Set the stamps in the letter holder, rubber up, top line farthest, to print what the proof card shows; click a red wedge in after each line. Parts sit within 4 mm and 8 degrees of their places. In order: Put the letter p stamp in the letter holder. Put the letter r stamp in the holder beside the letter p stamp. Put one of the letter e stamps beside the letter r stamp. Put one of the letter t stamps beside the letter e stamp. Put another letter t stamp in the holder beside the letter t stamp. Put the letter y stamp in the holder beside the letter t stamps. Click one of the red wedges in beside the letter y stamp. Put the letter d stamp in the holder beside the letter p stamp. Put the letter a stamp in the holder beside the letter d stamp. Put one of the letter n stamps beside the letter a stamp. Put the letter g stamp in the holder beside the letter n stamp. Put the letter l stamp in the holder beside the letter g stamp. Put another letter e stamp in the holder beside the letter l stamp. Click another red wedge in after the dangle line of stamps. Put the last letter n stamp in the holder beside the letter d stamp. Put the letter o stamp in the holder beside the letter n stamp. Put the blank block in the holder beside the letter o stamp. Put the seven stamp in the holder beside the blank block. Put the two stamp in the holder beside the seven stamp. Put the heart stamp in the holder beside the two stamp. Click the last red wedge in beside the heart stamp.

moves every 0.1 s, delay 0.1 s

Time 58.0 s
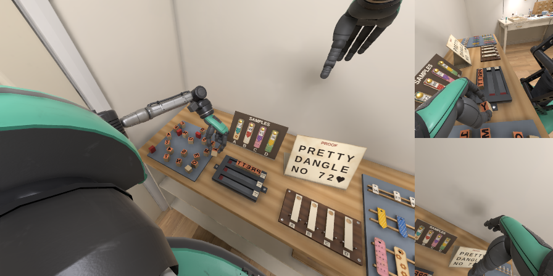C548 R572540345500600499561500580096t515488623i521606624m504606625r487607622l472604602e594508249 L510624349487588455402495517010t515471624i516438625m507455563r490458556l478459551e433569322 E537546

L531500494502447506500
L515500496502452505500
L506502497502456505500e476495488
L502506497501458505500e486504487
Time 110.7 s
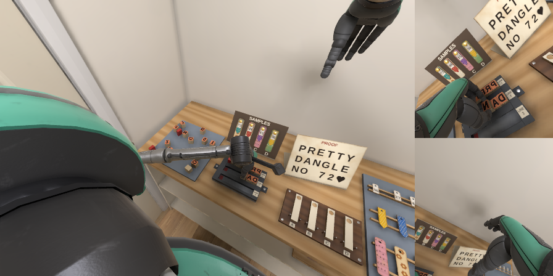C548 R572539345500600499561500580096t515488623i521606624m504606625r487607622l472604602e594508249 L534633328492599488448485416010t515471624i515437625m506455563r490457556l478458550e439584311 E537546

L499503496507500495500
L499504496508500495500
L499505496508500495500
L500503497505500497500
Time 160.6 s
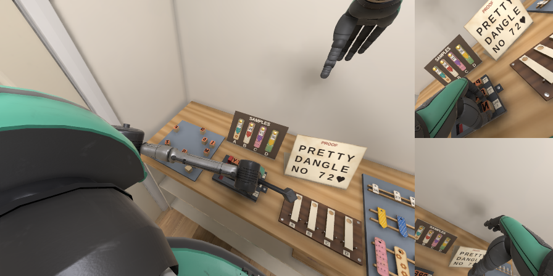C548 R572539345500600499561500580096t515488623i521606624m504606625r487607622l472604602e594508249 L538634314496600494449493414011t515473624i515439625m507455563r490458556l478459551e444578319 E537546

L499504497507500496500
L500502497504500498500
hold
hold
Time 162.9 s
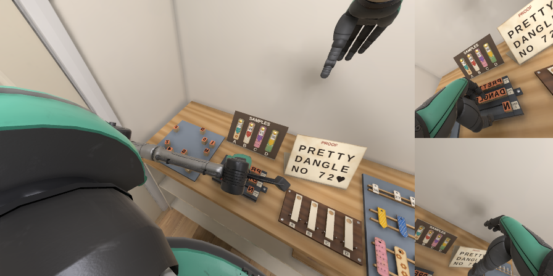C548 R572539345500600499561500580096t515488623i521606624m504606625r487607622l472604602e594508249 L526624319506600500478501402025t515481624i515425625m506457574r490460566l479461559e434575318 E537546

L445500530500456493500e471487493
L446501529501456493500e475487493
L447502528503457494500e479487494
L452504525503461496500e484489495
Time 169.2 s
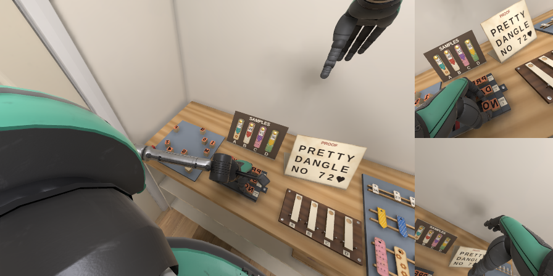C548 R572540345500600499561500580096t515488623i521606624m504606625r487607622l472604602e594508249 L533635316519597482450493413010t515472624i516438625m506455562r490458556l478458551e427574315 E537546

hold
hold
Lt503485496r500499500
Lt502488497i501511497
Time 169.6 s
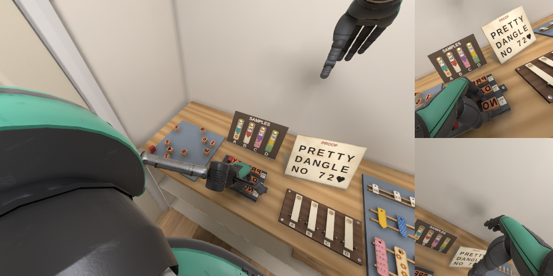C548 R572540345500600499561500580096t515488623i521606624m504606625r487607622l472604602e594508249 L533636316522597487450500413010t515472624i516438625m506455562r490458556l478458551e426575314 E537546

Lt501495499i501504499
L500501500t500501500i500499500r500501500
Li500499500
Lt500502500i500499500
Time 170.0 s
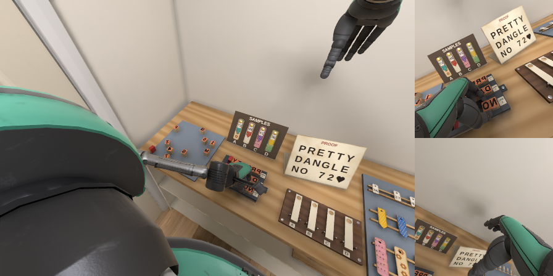C548 R572540345500600499561500580096t515488623i521606624m504606625r487607622l472604602e594508249 L533636316522597487450500413012t515473624i516437626m506455562r490458556l478458551e426574314 E537546

L500500499t500502500i500498500
Lt500505500i500494500m500500501r500500501l500500501
L500498499t500508500i500488500m500501506r500500503l500501503
L500497499t500505500i499487499m500500507r500501504l501503504
L500496500i499488500m500500506r500501507l501502505
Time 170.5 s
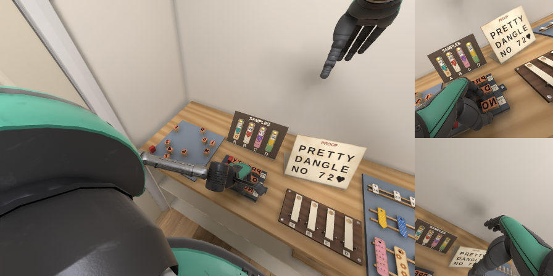C548 R572540345500600499561500580096t515488623i521606624m504606625r487607622l472604602e594508249 L533636315522597487450500413019t515478624i516433625m506456564r490458558l478459552e426575314 E537546

L500494501i499489500m500500506
L500487501r500500504l501501502
L500480501i499492500r500500502l500500502e499492507
L498477502500498500500i499497500m500500501r500500502e499490508
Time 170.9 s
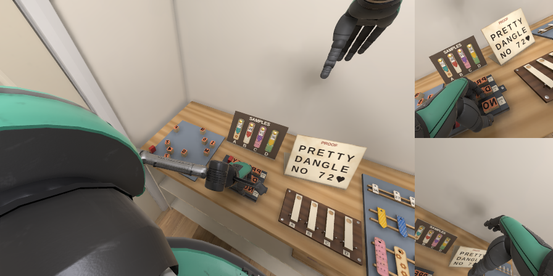C548 R572539345500600499561500580096t515488623i521606624m504606625r487607622l472604602e594508249 L532633315522597487450500413026t515481624i515423625m506456573r490459564l479461557e425574314 E537546

L494479502500496500500i500504501
L484485505500489501500i500506501m500500501l500500501
L473492509500481501500
L461497514500472500500
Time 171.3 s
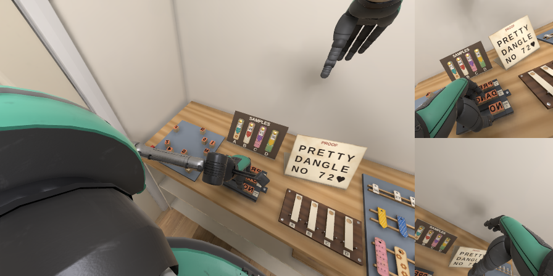C548 R572539345500600499561500580096t515488623i521606624m504606625r487607622l472604602e594508249 L528624317523597490461500408026t515481624i515424626m506456574r490459566l478461559e421569315 E537546

L452500518500465500500
L447501519500460501500
L445500520500459501500
L444500521500459501500e488486497
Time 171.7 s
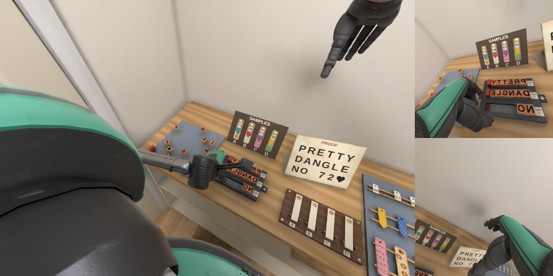C548 R572539345500600499561500580096t515488623i521606624m504606625r487607622l472604602e594508249 L507624325525597502512499401025t515481624i515425626m506456574r490459566l478461559e414564312 E537546

L445502520500459501500e489485499
L451504518500463501500e492488499
L459507516500469501500
L471510511500478501500
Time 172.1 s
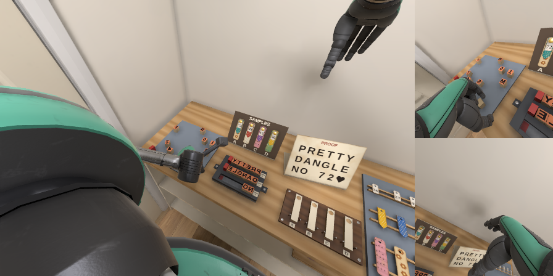C548 R572540345500600499561500580096t515488623i521606624m504606625r487607622l472604602e594508249 L487624332520597514558499419025t515481624i515425626m506456574r490459566l478461559e410559312 E537546

L483511507500487501500
L493510503500494501500
L498507501
L500504500
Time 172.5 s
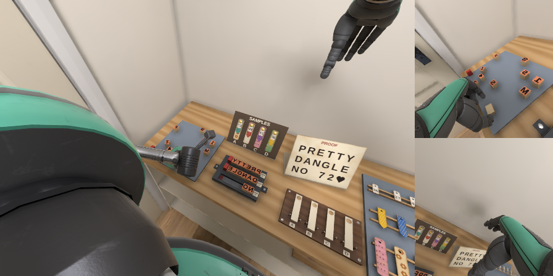C548 R572540345500600499561500580096t515488623i521606624m504606625r487607622l472604602e594508249 L479629336516597518575500434025t515481624i515425626m506456574r490459566l478461559e409559311 E537546

hold
hold
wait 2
L500504499t500496500i500507500
L499508499
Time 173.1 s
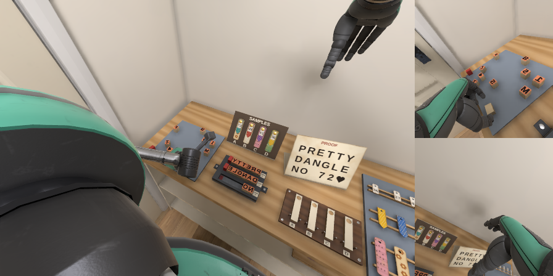C548 R572540345500600499561500580096t515488623i521606624m504606625r487607622l472604602e594508249 L479630336516597518575500434025t515481624i515425626m506456574r490459566l478461559e409560311 E537546

L499510500500500499500t500496500i500507500
L500510500t500496500i500507500
L500509500t500496500i501507500
L500507500t500496500i501508500
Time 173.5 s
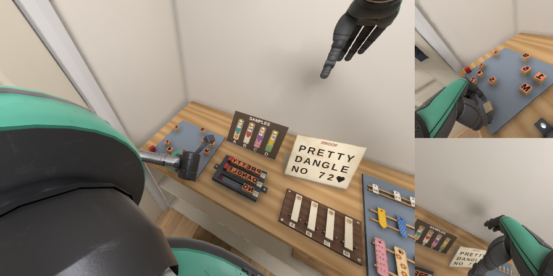C548 R572540345500600499561500580096t515488623i521606624m504606625r487607622l472604602e594508249 L478634336516597518575500434016t515476624i515433626m507456574r490459566l478461559e410561310 E537546

L500505500t500495500i501507500
L500503500t500498499i500504498
Lt500492498i501509497m500500498r500500498l501499499
Lt501486496i502513495m500500497r500500497l501499497
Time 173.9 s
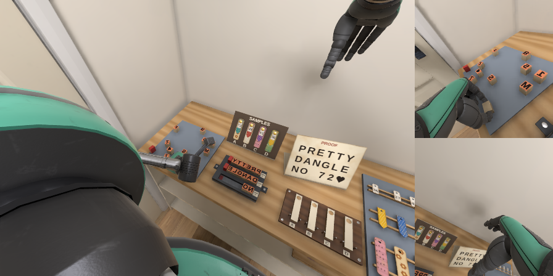C548 R572540345500600499561500580096t515488623i521606624m504606625r487607622l472604602e594508249 L478636336516597518575500434012t515474625i515439626m507456574r490459566l478461559e410562310 E537546

Lt501484496i502514495m500500497r500500497
Li502515495m500500497r500500497l501500498
L500497499m500500497r500500497l501500498
L500492499m500500497r500500497l500500498
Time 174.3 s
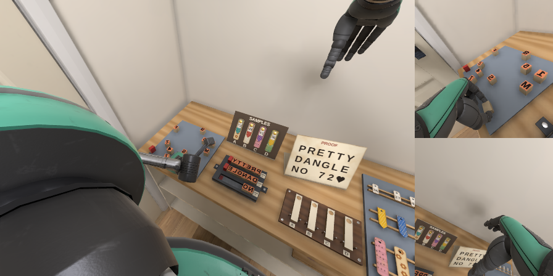C548 R572540345500600499561500580096t515488623i521606624m504606625r487607622l472604602e594508249 L478636336516597518575500434011t515474624i515440625m507456571r490459563l479460556e410563309 E537546

L500485500t502484496m500500497r500500497l500500498
L501478500500501500500
L502476500500502500500m500500497r500499497l500499498
L506478498499505501500
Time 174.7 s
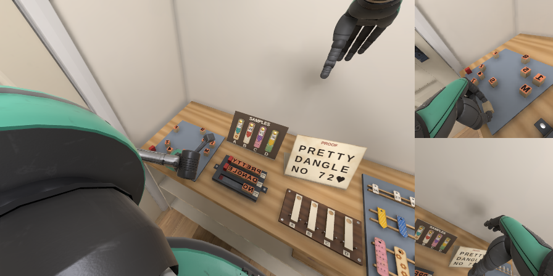C548 R572540345500600499561500580096t515488623i521606624m504606625r487607622l472604602e594508249 L478630336516597518575500434011t515473624i515440626m507456567r490460559l479460554e409560310 E537546

L514485495499512501500m500500497l500499498
L524493492498520501500m500500497r500499498
L535498490497530501500
L543499488495537501500
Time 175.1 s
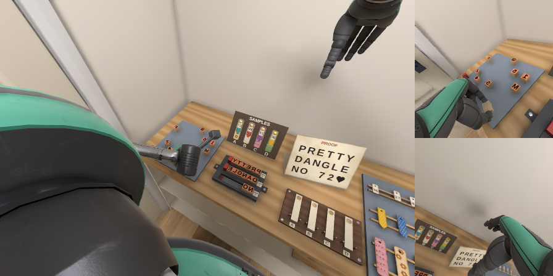C548 R572540345500600499561500580096t515488623i521606624m504606625r487607622l472604602e594508249 L484624334518597513562499422011t515473624i515440626m507456564r490458557l478459551e409558312 E537546

L545499488495540501500e507501507
L546500488494541500500
L547501487493541499500
L547501487493540498500
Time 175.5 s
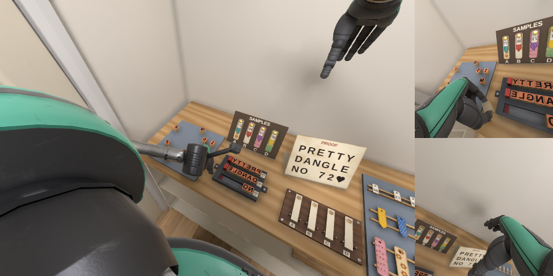C548 R572539345500600499561500580096t515488623i521606624m504606625r487607622l472604602e594508249 L503624328519598495510493401011t515473624i515440626m507456563r490458556l478459551e413560314 E537546

L544504487494536497500
L539508488495531497500
L529511491496521498500
L519513494497512498500
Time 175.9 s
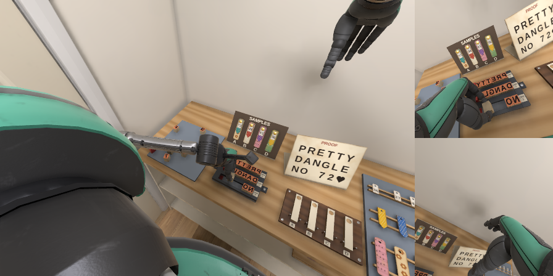C548 R572539345500600499561500580096t515488623i521606624m504606625r487607622l472604602e594508249 L522626322513596477459484410011t515473624i515440626m507456563r490458556l478459551e419565316 E537546

L510512496
L504508498
L501504499500500500500
L500502499
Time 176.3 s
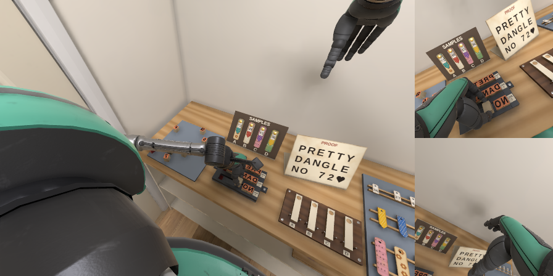C548 R572539345500600499561500580096t515488623i521606624m504606625r487607622l472604602e594508249 L527631320512596473449483416011t515473624i515440626m507456563r490458556l478459551e423569316 E537546

hold
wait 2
L500501500
L501503501499499500500
L502505501498498500500
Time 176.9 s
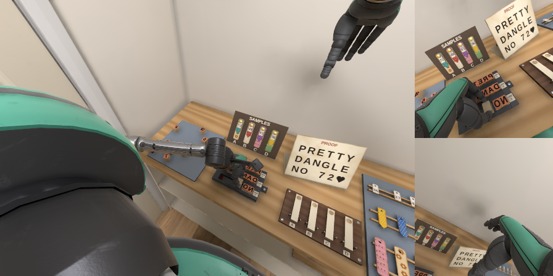C548 R572539345500600499561500580096t515488623i521606624m504606625r487607622l472604602e594508249 L527631320512596473449482416011t515473624i515440626m507456563r490458556l478459551e423570316 E537546

L502505500
L501505499
L501504500
L502503501501500499500
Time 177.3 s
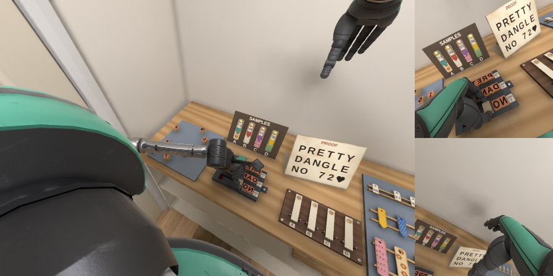C548 R572539345500600499561500580096t515488623i521606624m504606625r487607622l472604602e594508249 L528633320512595471450481415011t515473624i515440626m507456563r490458556l478459551e424571316 E537546

L501503500504500497500
L500504497507500496500
L499504496508500495500
L500504496509500495500
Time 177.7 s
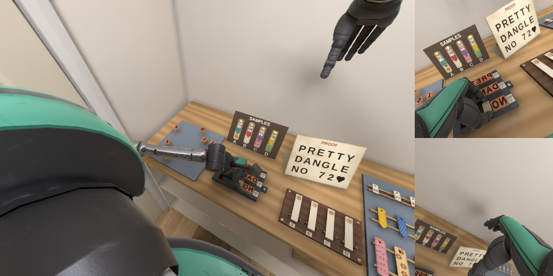C548 R572539345500600499561500580096t515488623i521606624m504606625r487607622l472604602e594508249 L528635320515596476450487415011t515474624i516440626m507456563r490458556l478459551e424572314 E537546

L500503497507500496500
L500501498
L500501499501500499500
hold
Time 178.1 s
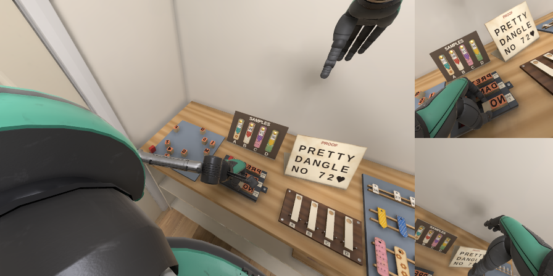C548 R572539345500600499561500580096t515488623i521606624m504606625r487607622l472604602e594508249 L529636319521597485449498414011t515474624i515440626m507456563r490458556l478459551e422573312 E537546

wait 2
Lt501492498i501507498
Lt500501500i500501500
Li500499500
Lt500501500i500498500
Lt500501500i500498500
Lt500502500i499497500
Lt500508500i499487500m500500503r500501504l500500502
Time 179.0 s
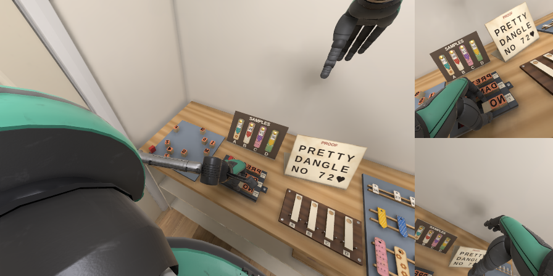C548 R572539345500600499561500580096t515488623i521606624m504606625r487607622l472604602e594508249 L529636319521597486449498414014t515476624i515438626m507456563r490458556l478459551e421573312 E537546

Lt500506500i499486499m500501504r500501503l500501503
Lt500502500i499484500m499501508r500501507l501503504
Lt500498500i499484500l501501505
Lt500497500i499484501
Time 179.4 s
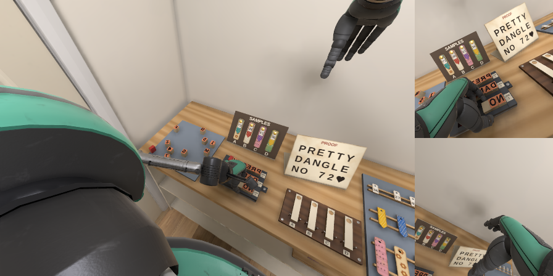C548 R572539345500600500561500580096t515488623i521606624m504606625r487607622l472604602e594508249 L529636318521597486449499414021t515482624i515434624m507457568r490459560l478461554e422573312 E537546

Li499484501m500500502r500500502l500500503
Li499484502m500500502r500500502l500500502
L501501503i499483502m500500502
Li499483502m500500502
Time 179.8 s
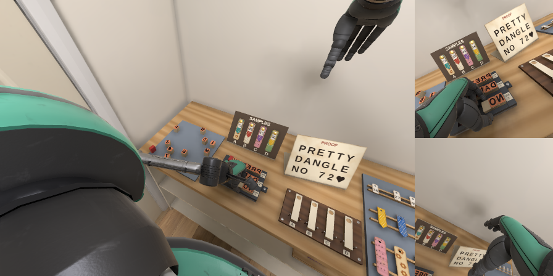C548 R572539345500600500561500580096t515488623i521606624m504606625r487607622l472604602e594508250 L528636318521597486449499414020t515479624i516432624m506457572r490460565l479461559e421573312 E537546

L502500503i499484501m500499502
L501498503i499484501e501497504
L501495503
L501490504
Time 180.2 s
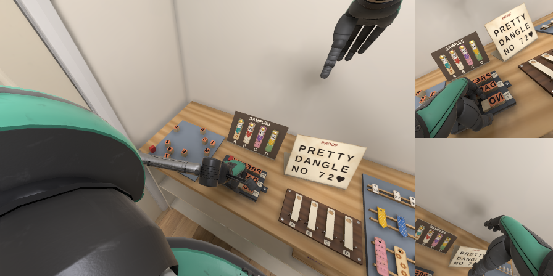C548 R572539345500600500561500580096t515488623i521606624m504606625r487607622l472604602e594508249 L528635318521597486449499414022t515479624i515428625m506457574r490459566l479461559e421572312 E537546

L502482504
L500477504500499500500
L496477503500497501500i499495500
L488482505501491502500i500509500
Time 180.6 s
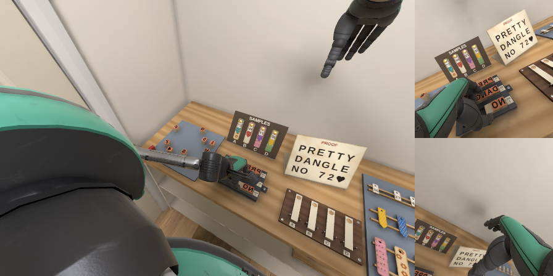C548 R572539345500600499561500580096t515488623i521606624m504606625r487607622l472604602e594508249 L528629318521597486450498414028t515479624i515415626m506456575r490459566l479461559e420570314 E537546

L476489510501482502500i500512500
L462495516501472503500i501510499
L449499520501463506500
L442500524501457507500e490490498
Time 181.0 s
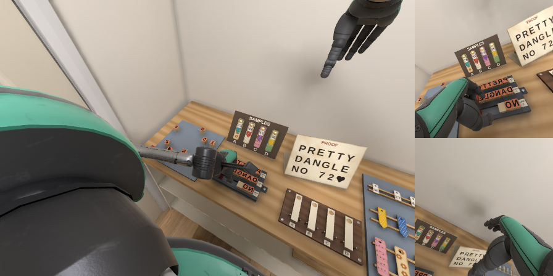C548 R572539345500600499561500580096t515488623i521606624m504606625r487607622l472604602e594508249 L515623324521598494480498402023t515479624i515426626m506456575r490459566l479461559e415565312 E537546

L439500527501454507500e492489499
L438500527499453507500e492489499
L438500527498453507500e492488500
L438501528497453506500
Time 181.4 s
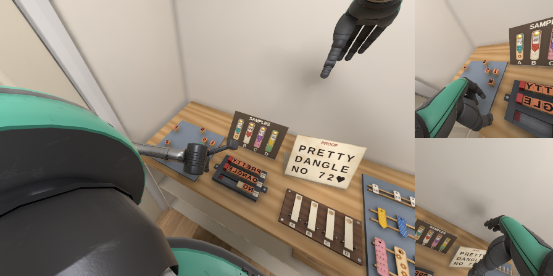C548 R572539345500600499561500580096t515488623i521606624m504606625r487607622l472604602e594508249 L492624334513599504538499407022t515479624i515427625m506456575r490459566l479461559e411561312 E537546

L438501528496454506500
L442503526495457505500
L449505523495462503500
L461508518496471502500
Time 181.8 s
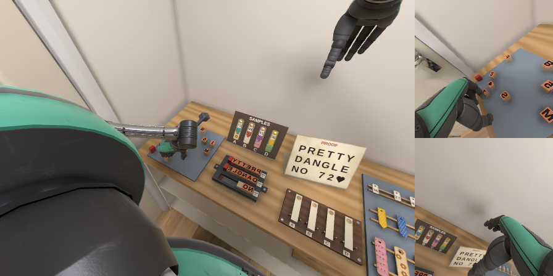C548 R572540345500600499561500580096t515488623i521606624m504606625r487607622l472604602e594508249 L464625346502600503590499456022t515479624i515427625m506456575r490459566l479461559e407552312 E537546

L475509511498481501500
L487509505499490501500
L495508502
L500505500
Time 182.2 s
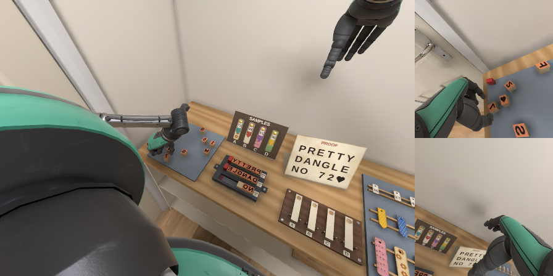C548 R572540345500600499561500580096t515488623i521606624m504606625r487607622l472604602e594508249 L454628350501600500598499479022t515479624i515427625m506456575r490459566l479461559e407552312 E537546

L501502500
hold
hold
hold
hold
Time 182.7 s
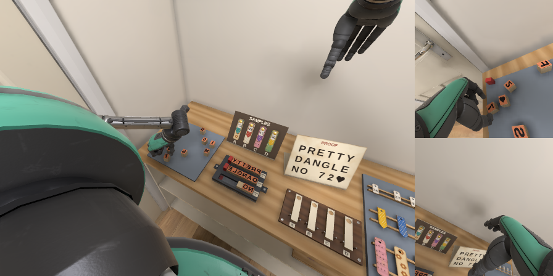C548 R572540345500600499561500580096t515488623i521606624m504606625r487607622l472604602e594508249 L454629351500600500598500480022t515479624i515427625m506456575r490459566l479461559e407553312 E537546

L500504500t500496500i499504500
L500508500
L500511500t500496500i500504500
L500511500t500496500i500505500
L500509501t500495500i500505500
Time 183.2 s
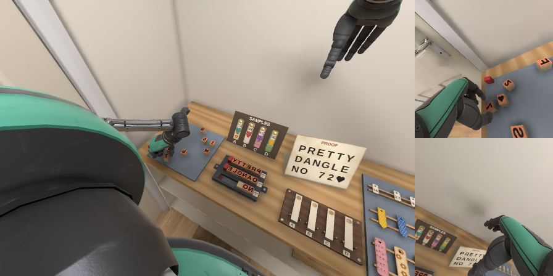C548 R572540345500600499561500580096t515488623i521606624m504606625r487607622l472604602e594508249 L454633351500600500598500480017t515475624i515431625m506456575r490459566l479461559e408555312 E537546

L500506500t500495500i500505500
L500504500t500495500i500505500
L500503500t500496500i501505500
Lt500500499i500503500
